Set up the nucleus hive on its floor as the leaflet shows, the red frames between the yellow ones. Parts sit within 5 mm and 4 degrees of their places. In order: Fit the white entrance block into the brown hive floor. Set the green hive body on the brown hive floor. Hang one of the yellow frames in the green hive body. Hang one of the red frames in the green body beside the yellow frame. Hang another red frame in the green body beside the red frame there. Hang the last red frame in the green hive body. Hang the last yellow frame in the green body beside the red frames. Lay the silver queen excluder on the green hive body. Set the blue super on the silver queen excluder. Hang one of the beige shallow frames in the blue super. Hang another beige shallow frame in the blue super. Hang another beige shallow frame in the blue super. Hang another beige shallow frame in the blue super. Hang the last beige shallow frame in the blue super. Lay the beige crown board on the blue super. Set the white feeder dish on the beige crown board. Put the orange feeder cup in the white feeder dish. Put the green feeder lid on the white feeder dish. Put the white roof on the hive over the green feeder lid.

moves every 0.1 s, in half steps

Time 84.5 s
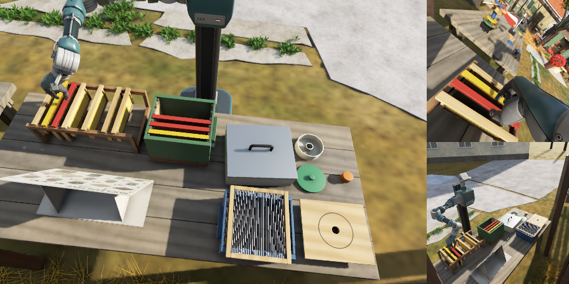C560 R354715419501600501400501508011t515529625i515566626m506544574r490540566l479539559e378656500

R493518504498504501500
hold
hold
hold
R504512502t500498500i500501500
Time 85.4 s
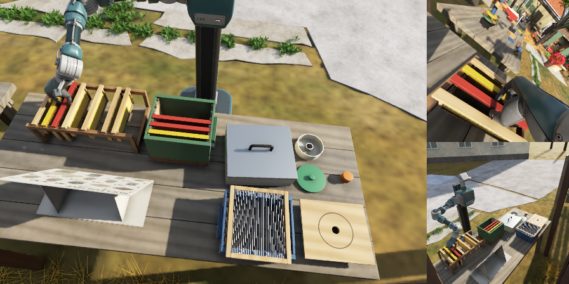C560 R354722419501600500400501509013t515527625i515566626m506544574r490540566l479539559e379658500

hold
hold
hold
R501498502t500507500i500494500
hold
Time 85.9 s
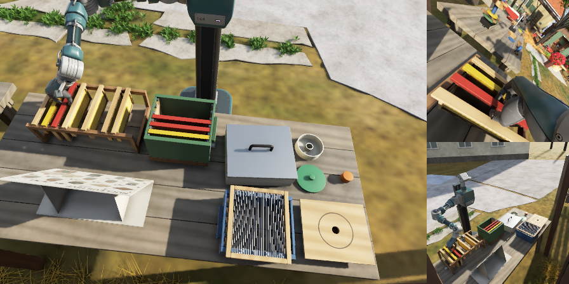C560 R354723419501600500400501509012t515528625i515566626m506544574r490540566l479539559e379658500

Ri501494500
Rt500504500i500498500
Rt500505498i501494498m500500499
Rt501510496i502489496m500500497r500500497l500501498
Rt501514495i502485495l501500497
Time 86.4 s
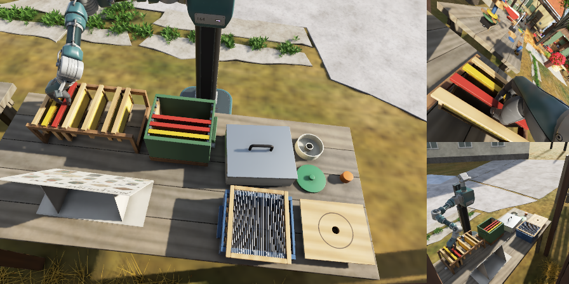C560 R354723419501600500400501509005t515532625i516561626m506544573r490540565l479539559e379658500

Ri502487496m500500497r500500497
Rm500500497r500500497l501500497
Rm500500497r500500497
Rm500500497l500500498
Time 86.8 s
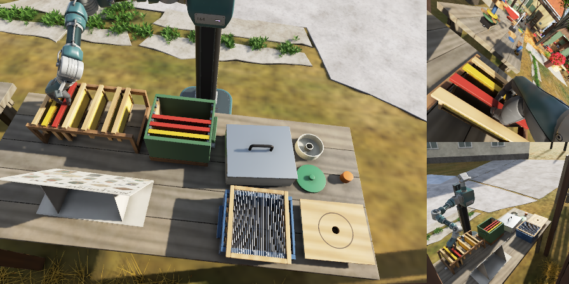C560 R354723419501600500400501509004t515533624i516561625m506544569r490540561l479539555e379658499

Rm500500497r500500497l500500498
hold
R501494502m500500497r500501497l500501498
R501488502
R501476502t502513496m500500497
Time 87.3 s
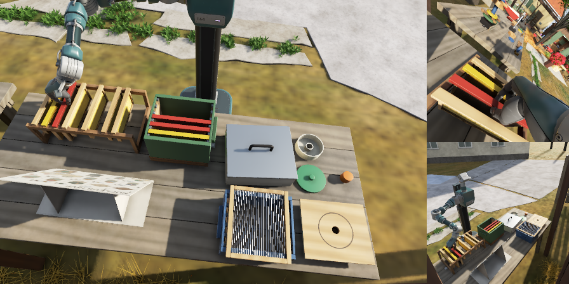C560 R354723419501600500400501509004t515533624i516561626m506544566r490541558l479540553e379658500

R503464503
R504448502m500501498r499501499l500501499e501484502
R504434502e500482503
R504420502e500480503
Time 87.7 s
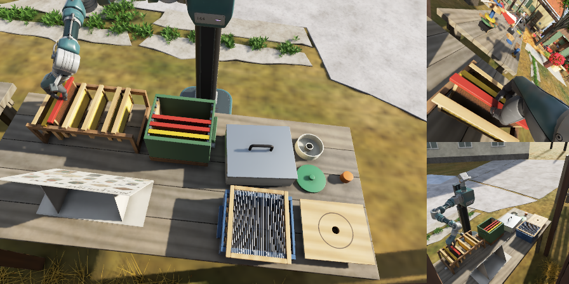C560 R354713419501600500400501509005t515533624i516561626m506545563r490542557l478541551e378655501

R504410502r500502499l500501499e501478502
R506396501
R511388501500498500500
R518388500500494500500
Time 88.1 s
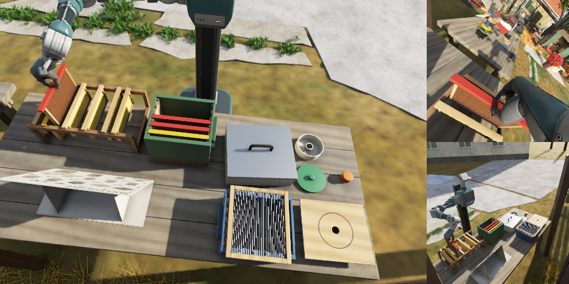C560 R355693419501600500400501508005t515533624i516561626m506545563r490543556l478542551e379650501

R528392500501492502500
R540398498501488502500
R551404496500484500500
R563416494500478500500e506472492
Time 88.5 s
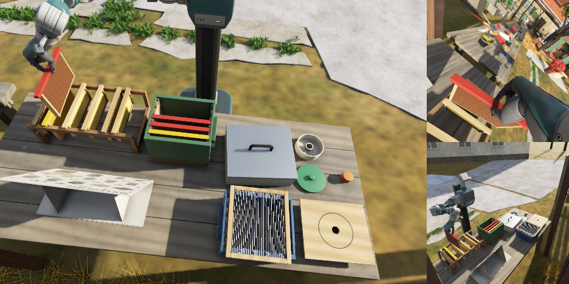C560 R362673418501600500400501500005t516533624i516561626m506545563r490543556l478542551e380646499

R576430494500474500500e506474492
R589446494500470500500e506478492
R597460492500468500500
R603472489500464500500
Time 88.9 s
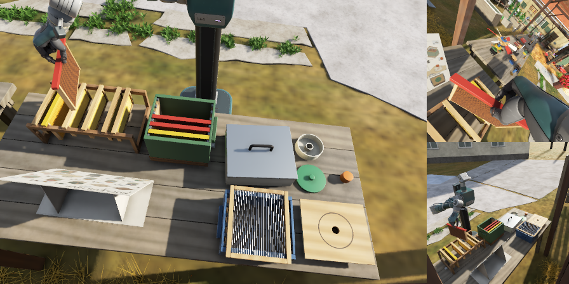C560 R376662417500600500402500482005t516533624i516561626m506545563r490543556l478542551e381641497

R607484491500462500500
R610492491500462500500
R609500490499462498500e507490486
R607504491500460497500
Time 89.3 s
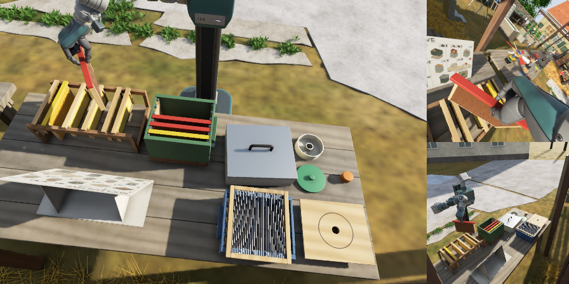C560 R400659414500600500411500454005t516533624i516561626m506545563r490543556l478542551e383639493

R607506491502460499500
R607506491500460500500
R607506491500460500500
R607506491499460498500e517492470
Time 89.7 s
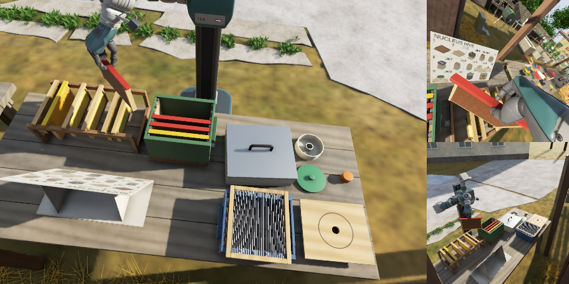C560 R422661412500600500427500431005t516533624i516561626m506545563r490543556l478542551e386637488

R607506491499462498500e521488466
R607506491500462500500e523486465
R609506490502460499500
R609506490502460499500
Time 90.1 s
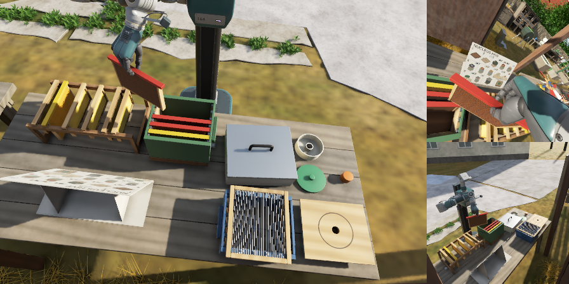C560 R443663410500600500449500414005t516533624i516561626m506545563r490543556l478542551e391634480

R610508491499462498500
R607510491499464498500
R600514492499466498500e533500459
R586516493500470500500e531496466
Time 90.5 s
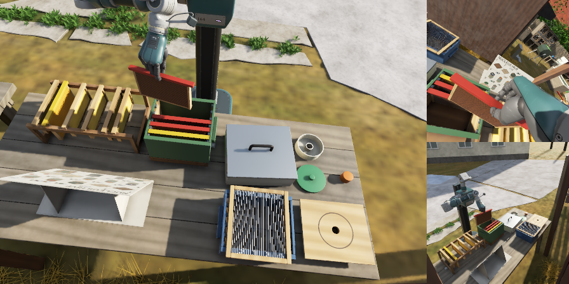C560 R465665408500600500473500404005t516533624i516561626m506545563r490543556l478542551e399634470

R571516495500474500500
R557514497500480500500
R544514497499486498500
R533514499499490498500
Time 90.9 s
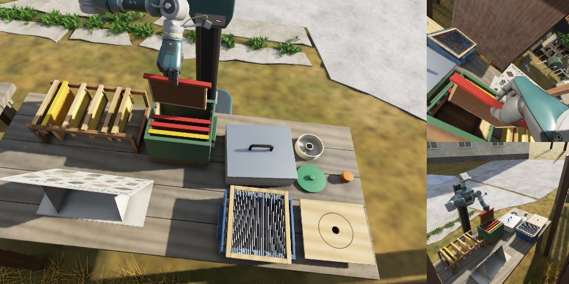C560 R477669407500600500488500401005t516533624i516561626m506545563r490543556l478542551e404634464

R518512500
R510508502
hold
hold
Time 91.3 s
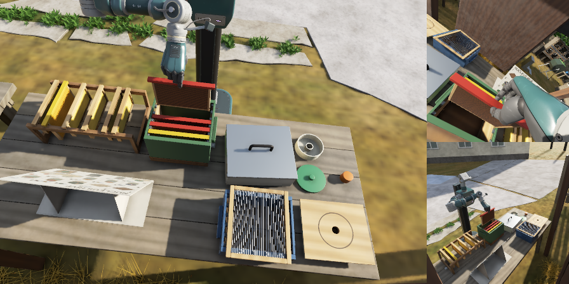C560 R479671406501600500490500401005t516533624i516561626m506545563r490543556l478542551e405635463

hold
R497524500
R495552497
R496586498500498500500
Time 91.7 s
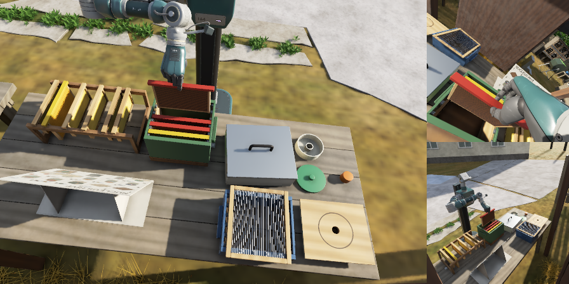C560 R479676406501600500490500401005t516533624i516561626m506545563r490543556l478542551e404638463

R501602502e492546496
R505616506e493550495
R505614506e499552493
R504604505e496554495
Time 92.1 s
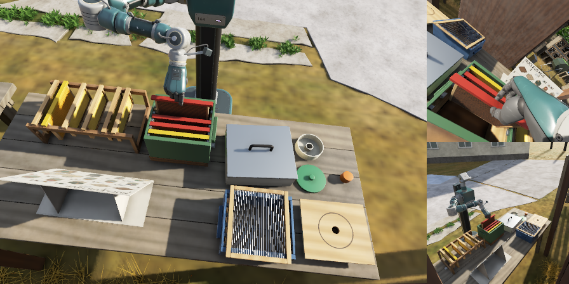C560 R479695406501600500491500400005t516533624i516561626m506545563r490543556l478542551e403648462

R503586503e497546497
R503560503e499528498
R503536503e503518497
R503516503
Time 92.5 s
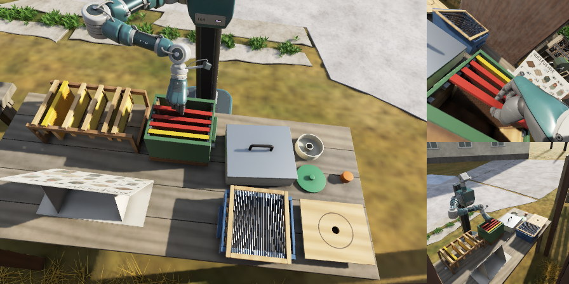C560 R479712406501600500491500400005t516533624i516561626m506545563r490543556l478542551e403655461

hold
hold
hold
R502500499
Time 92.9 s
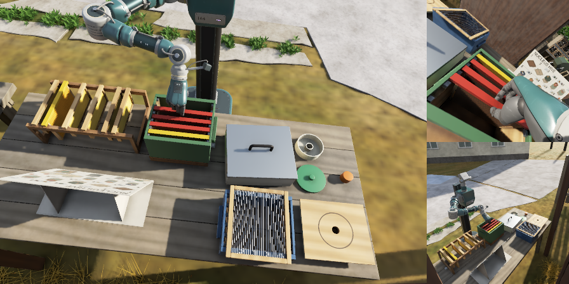C560 R479713406501600500491500400005t516533624i516561626m506545563r490543556l478542551e403655461

R502504499
hold
R501502502
hold
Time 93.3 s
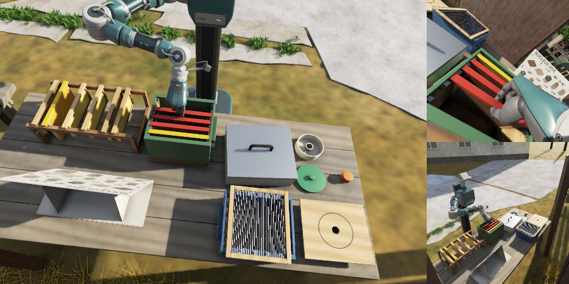C560 R479714406501600500491500400005t516533624i516561626m506545563r490543556l478542551e403656461

hold
hold
Rt501506498i501493498
Rt500501500i500499500
Rt500499500i500501500
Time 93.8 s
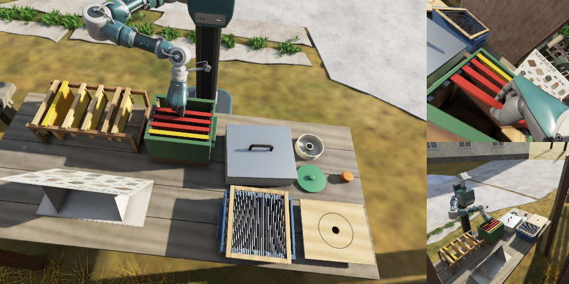C560 R479714406501600500490500400007t515532625i516562626m506545563r490543556l478542551e403656461

Rt500499500i500502500
Rt500498500i500502500
Rt500498500i499503500
hold
Ri500502500m500500501
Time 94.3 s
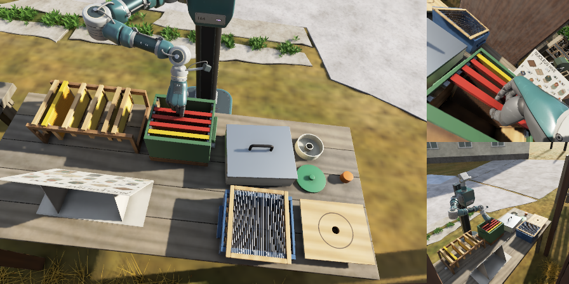C560 R479714406501600500490500400010t515529625i515564625m506545564r490543556l478542551e403656461

Ri500502500
hold
R501484502
R501460502i500503500
R481438503500506500500i500501500m500500502r500499502l500499501
R445430509501516502500r500496504l501498505
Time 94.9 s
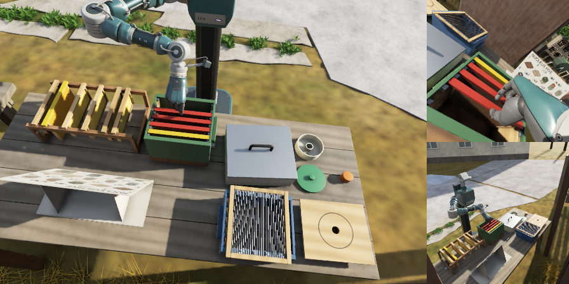C560 R477707406501600500489500401012t515529625i515566625m506545564r490543556l478542551e402653462

R408446512500528500500i500499500m500498505r500499505l500499504e450474555
R382476515500538500500m500499504r500499503l501498504e446490566
R372502516501542502500m500498505r500501504l501499504e443506572
R369512515501544502500m500499504l501499504e448510572
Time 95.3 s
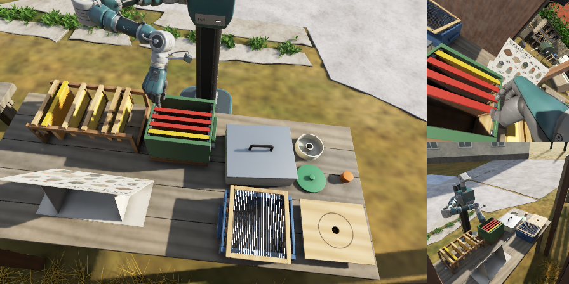C560 R455701409501600500466500406010t515529625i516566625m507543569r490541561l479539556e391650475

R369512515500546500500m500499504r500501503
R368512517501546502500r500500502l500500502
R368510517500546503500m500501502
R369510515500546503500r500499501
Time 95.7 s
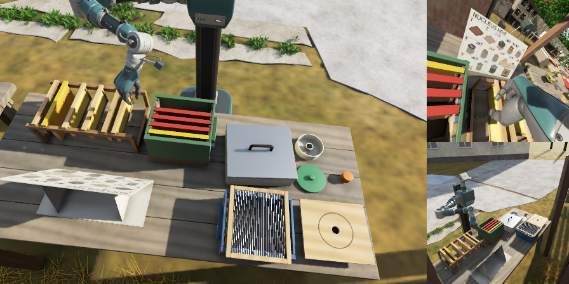C560 R428704411501600500438501422010t515529625i516566625m507542573r490541565l479539559e383653489

R369512515500548500500r500499501e476506559
R369510515500548500500e480504554
R369510515501548502500e485506544
R369510515500546503500e490506535
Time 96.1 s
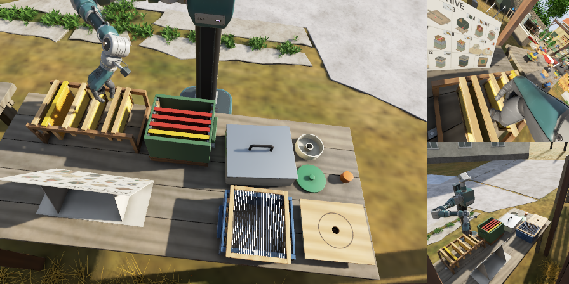C560 R401706414501600500415501447010t515529625i516565625m507543574r490540566l479539559e379654499

R369512515500546503500e490508532
R369510515498546501500e495504522
R368510517500546500500
R369508515500544500500
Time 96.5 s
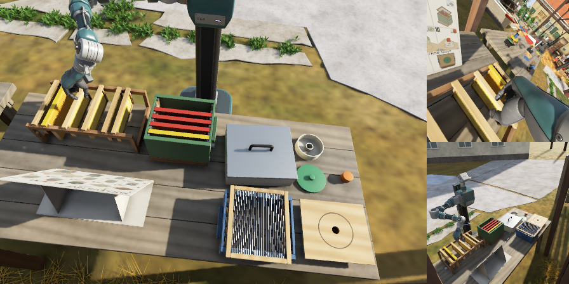C560 R373709417501600500403501477010t515529625i516565625m507543574r490540566l479539559e377655504

R371510517501542502500
R375512516500540503500
R398520512500534503500
R437530509500522503500
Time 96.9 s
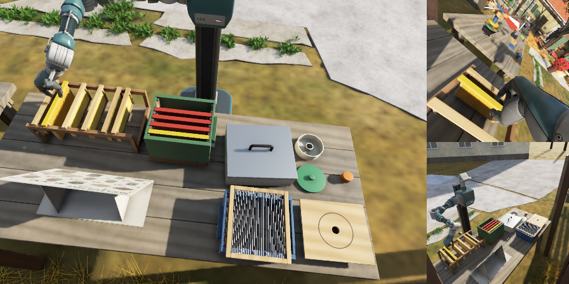C560 R348712420502600500400502505010t515529625i516565625m507543574r490540566l479539559e378656502

R474532503
R494518502498502501500
hold
hold
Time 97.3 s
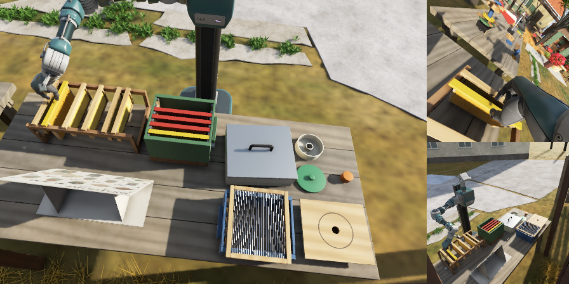C560 R344716420501600500400501509010t515529625i516565625m507543574r490540566l479539559e378658501

R503514500t500498500i500501500e499498493
R503528500
R503534500500500503500
R504528502
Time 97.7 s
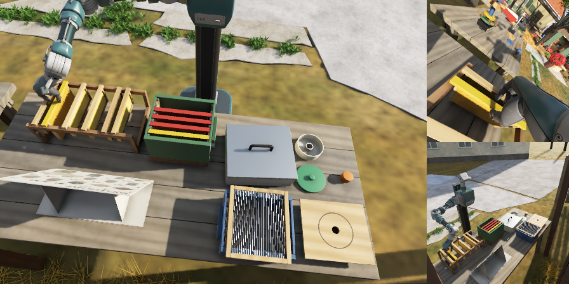C560 R344721420501600499400501509012t515527625i516566625m507543574r490540566l479539559e378658500

R503516503i499500500
hold
hold
hold
Rt500506500i501495500
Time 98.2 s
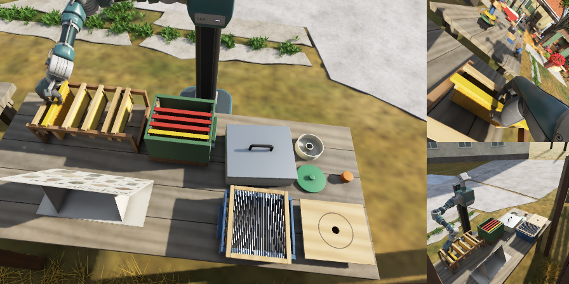C560 R344723420500600500400500509012t515527625i515566625m507543574r490540566l479539559e378659500

hold
Ri501494500
Rt500501500i500495500
Rt500503499i500497499
Rt501510497i501492497m500500499r500500499l500500499
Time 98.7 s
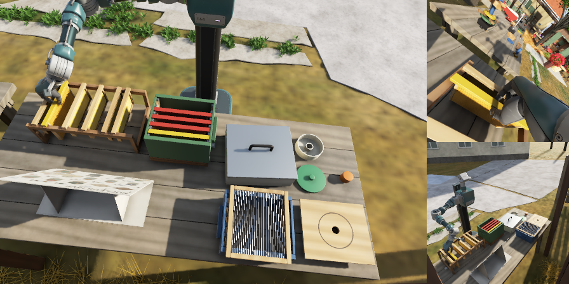C560 R344723420500600499400500509006t515531625i516561626m507543574r490540566l479539559e378659500

Rt501516495i502486495m500500497r500500497l501500497
Rt501518494i502484494
Rm500500497r500500497
Rm500500497r500500497l501501497
Rm500500497
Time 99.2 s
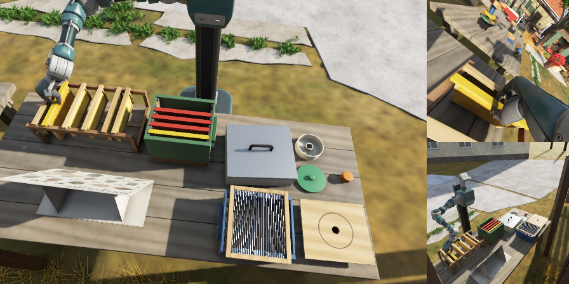C560 R344723420500600500400500509004t515533624i515560625m507544570r490540562l479539556e378659500

Rm500500497r500500497
Rm500500497r500501497l500500498
R503494500
R503488500m500500497r500501497l500500498
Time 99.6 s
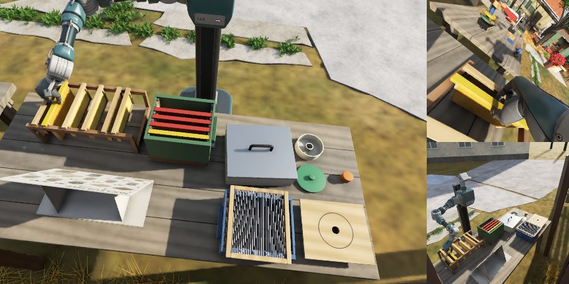C560 R344723420500600500400500509004t515533624i515560625m507544566r490541558l479540553e379659500

R503476500
R503460503
R503444503m500501498r499501499l500501499
R503430503
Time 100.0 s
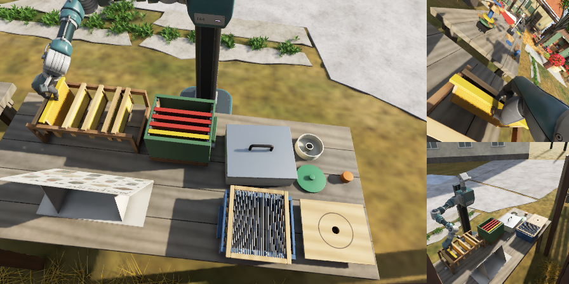C560 R344715420500600499400500509004t515533624i515560625m507544564r490542556l479540551e378657501

R504416502
R504404502
R507394502e502472493
R511386501500498500500
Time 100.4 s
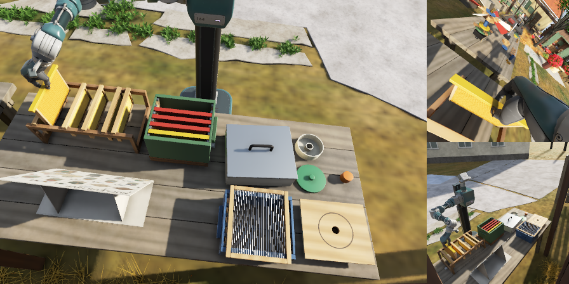C560 R344696420500600499400500509005t515533624i515560625m507545563r490542556l478541551e378653502

R521384500500494500500
R530388501500492500500
R541396499500488500500
R554406499500484500500
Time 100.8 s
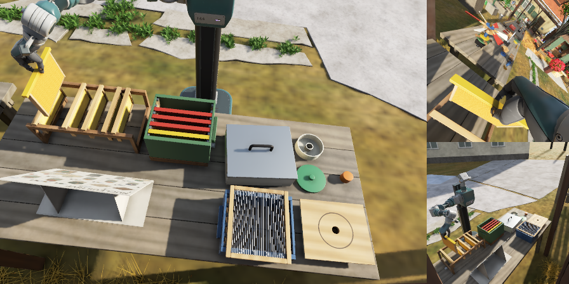C560 R351675419500600499400500502005t515533624i515560625m507545563r490542556l478541551e379648501

R570418499500478500500e505474496
R581432500500474500500
R592446498502472499500
R602462498502468499500
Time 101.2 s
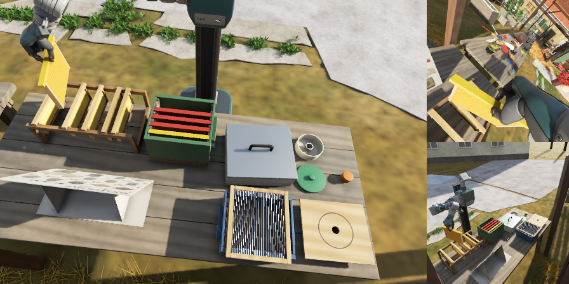C560 R367662419500600500401500483005t515533624i515560625m507545563r490542556l478541551e379644501

R610476497500466500500
R614488499500464500500
R615496497502462499500e502494496
R617504496502460499500e504492492
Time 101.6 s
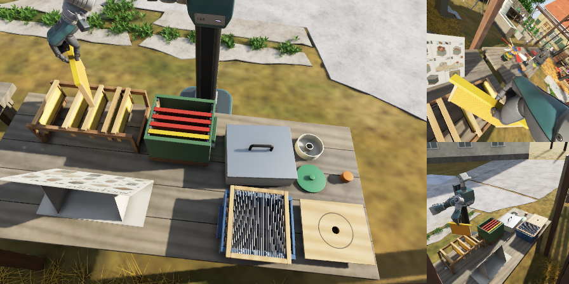C560 R390661418500600500409500458005t514533624i515560625m507545563r490542556l478541551e380643499

R617506496499460498500e505494488
R617510496499460498500e507496481
R617510496502460499500e508494478
R617510499502462499500
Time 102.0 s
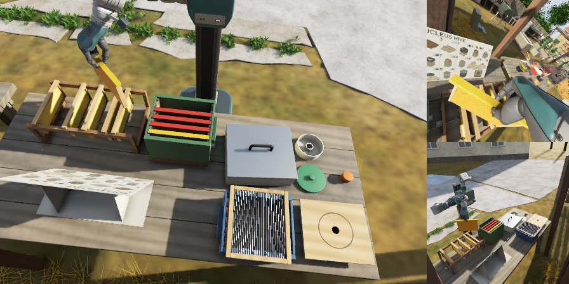C560 R413664417500600500424500435005t515533624i515560625m507545563r490542556l478541551e382641495

R618508498502462499500
R617508496499460498500
R617508496499460498500
R615510497500462500500e525488455
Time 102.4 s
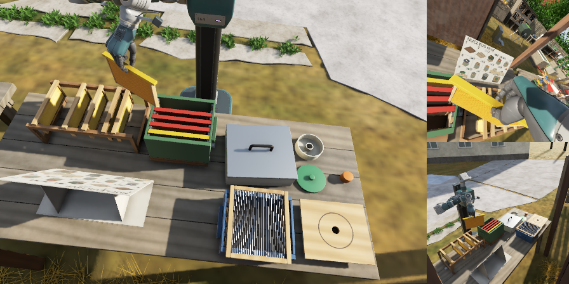C560 R437666416500600500445500416005t514533624i515560625m507545563r490542556l478541551e386640487

R617510499502462499500e530482454
R615508497502462499500t503516495r500501499l500501500
R612508497499464498500
R607508497499466498500
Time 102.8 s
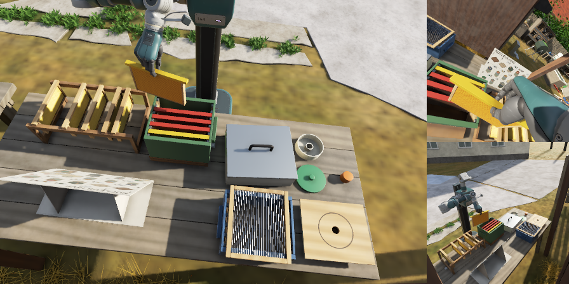C560 R460669416500600500468500405005t515533624i515560625m507545563r490543556l478542551e393637476

R595508499500470500500
R584506500500474500500e533494462
R568504500499478498500e528494471
R552502500499484498500e523496478
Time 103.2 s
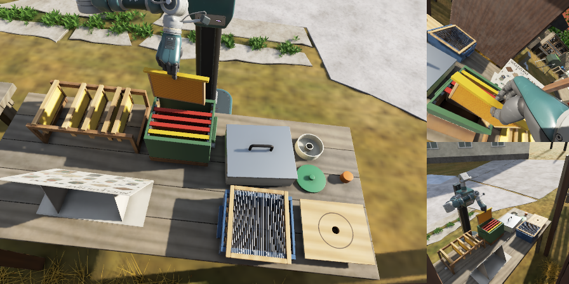C560 R476671415500600500486500401005t516533624i515560625m507545563r490543556l478542551e401636467

R540500501500488500500
R527498501500492500500
R517498502
hold
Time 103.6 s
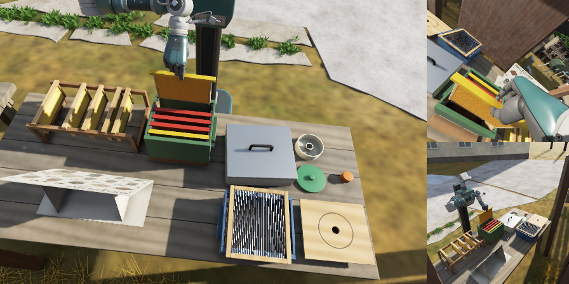C560 R480671415500600500490500400005t516533624i515560625m507545563r490543556l478542551e404635464

hold
hold
hold
R498522501500498500500
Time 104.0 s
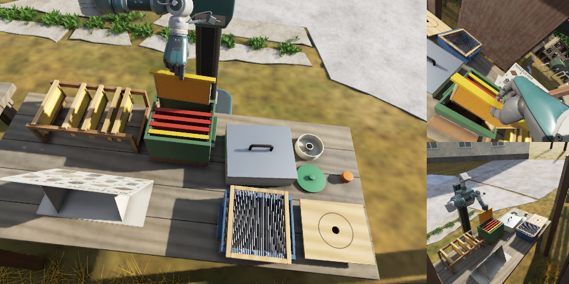C560 R480671415500600500490500400005t516533624i515560625m507545563r490543556l478542551e404635464

R497550503
R497584503
R500602503e490546498
R503612503t501516495
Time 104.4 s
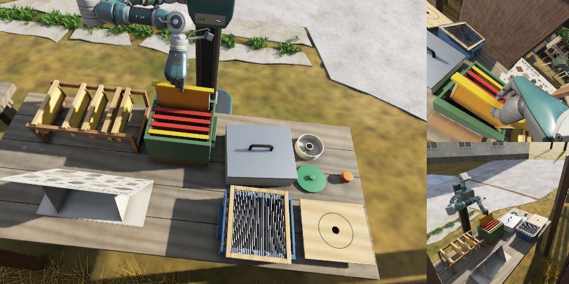C560 R479690415500600501491501400005t516533624i515560625m507545563r490543556l478542551e402643464

R504610505
R504600505
R503584503
R504558502e499528498
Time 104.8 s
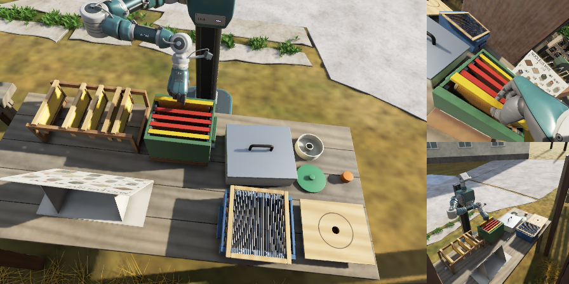C560 R479709415500600501491501400005t515533624i515560625m507545563r490543556l478542551e401654463

R503534503e500512500
R504512502
R501502502
hold
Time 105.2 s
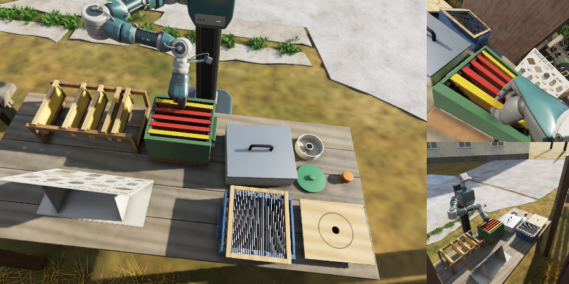C560 R480713415500600500491500400005t515533624i515560625m507545563r490543556l478542551e402656462

hold
hold
R503494500
R503492500500502500500
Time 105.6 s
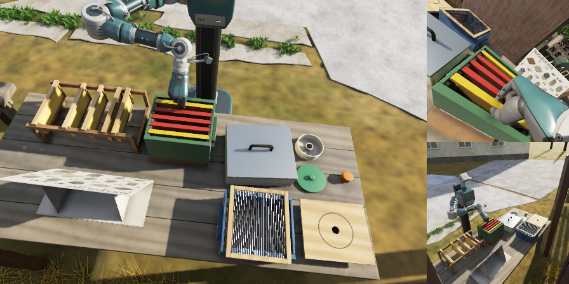C560 R480712415500600501491501400005t515533624i515560625m507545563r490543556l478542551e402656462

R503496500
R501502502
R501504502
hold
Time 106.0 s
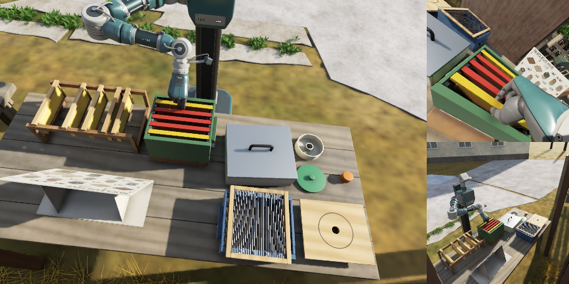C560 R479713415500600501490501401005t515533624i515560625m507545563r490543556l478542551e402656462

hold
hold
R503496503t500497500i500503500l501500500
Rt499496500
